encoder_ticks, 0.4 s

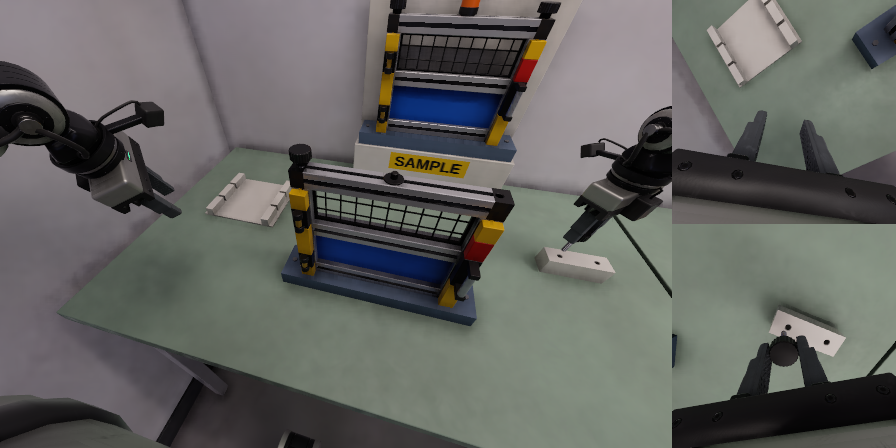R joints 98 39 -115 56 -74 77 -22, 570 -350 113, 1 0 -100, 58 -81 1, 30. L joints 129 98 -120 128 -102 79 -16, 377 390 195, 42 0 -91, -67 -68 -31, 41. Torso joints 404. Base. Head 15 45. Camera 119 21 480, 68 18 -71, 26 -97 0
3161,2495,737,2688,1210,2919,1797,30,3517,3164,681,3500,893,2944,1864,41,404,0,0,2048,2217,2559

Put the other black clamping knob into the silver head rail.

3260,2526,756,2827,1205,2996,1534,21,3516,3164,680,3501,892,2943,1864,41,405,0,0,2048,2218,2560
